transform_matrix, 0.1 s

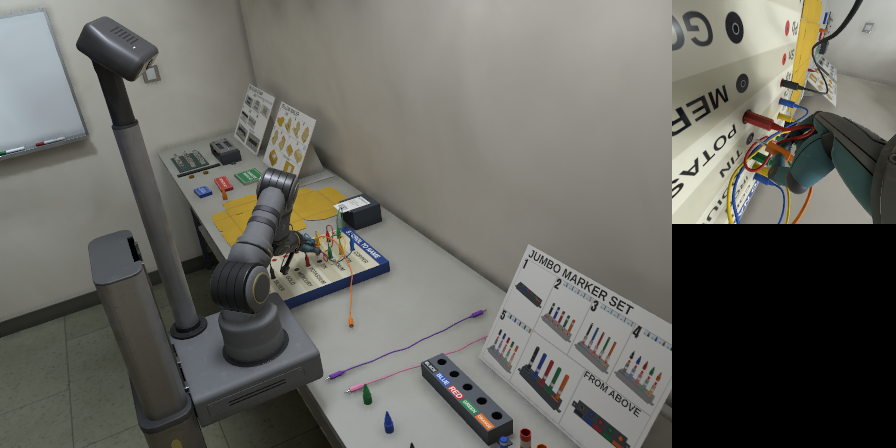R 397 463 83, 81 -6 -59, 8 100 0, 2, tips 15 28 90, 16 47 92, 5 38 52. Base. Camera -108 -1091 981, 31 84 -45, 90 -41 -14
matrix: -0.587 0.080 0.806 0.397 0.046 0.997 -0.065 0.463 -0.809 -0.001 -0.588 0.083; gripper: 0.002; thumb: 0.015 0.028 0.090; index: 0.016 0.047 0.092; middle: 0.005 0.038 0.052
base: 0.000 0.000 0.000

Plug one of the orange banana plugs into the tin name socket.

matrix: -0.586 0.079 0.807 0.401 0.046 0.997 -0.065 0.464 -0.809 -0.001 -0.587 0.075; gripper: 0.000; thumb: 0.016 0.043 0.082; index: 0.019 0.032 0.082; middle: 0.005 0.038 0.053
